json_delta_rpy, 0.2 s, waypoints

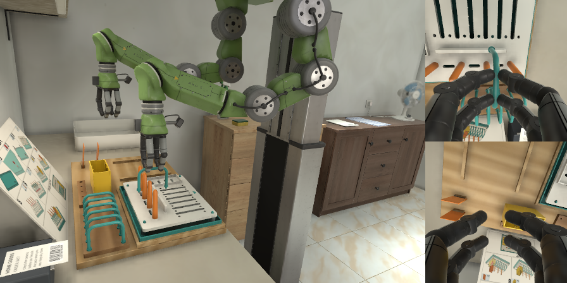R 520 -281 1051, 0 0 -100, -26 97 0, 21, tips 19 -18 147, 18 19 146, -18 18 147, -18 -19 146. L 451 87 970, 1 13 -99, 0 99 13, 2, tips 18 9 146, 18 -9 146, -18 -9 146, -18 9 146. Base. Camera 653 816 1274, -45 -85 -28, -89 45 7

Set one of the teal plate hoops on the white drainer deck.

{"right": {"position": {"x": 0.0, "y": -0.2, "z": 0.1}, "rotation": {"roll": -0.1, "pitch": -0.1, "yaw": 0.0}, "index": {"index_x": 0.0, "index_y": -0.6, "index_z": -0.4}, "middle": {"middle_x": 0.0, "middle_y": -0.5, "middle_z": -0.8}, "ring": {"ring_x": 0.0, "ring_y": -0.1, "ring_z": -0.1}}, "left": {"position": {"x": -49.0, "y": 35.2, "z": -8.1}, "rotation": {"roll": 0.2, "pitch": 0.8, "yaw": 0.1}, "grip": 0.00, "thumb": {"thumb_x": 0.0, "thumb_y": -10.5, "thumb_z": -4.9}, "index": {"index_x": 0.0, "index_y": 15.5, "index_z": -7.5}, "middle": {"middle_x": 0.0, "middle_y": 15.9, "middle_z": -7.7}, "ring": {"ring_x": 0.0, "ring_y": -16.0, "ring_z": -7.9}}}
